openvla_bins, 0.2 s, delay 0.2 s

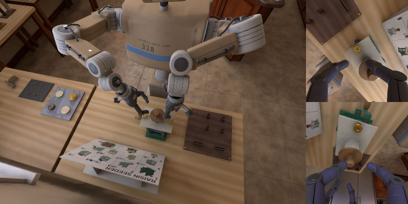R -31 20 753, 53 40 75, -1 -88 48, 38, tips 0 -28 146, 0 27 147. L 93 50 727, 4 47 88, -73 62 -30, 32, tips 0 25 146, 0 -24 147. Base. Camera 913, -4 -47 -88

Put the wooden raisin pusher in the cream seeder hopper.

109 120 131 128 128 128 77 128 128 128 128 128 128 128 128 128 128 128 128 66 128 128 128 128 128 128 128 128 128
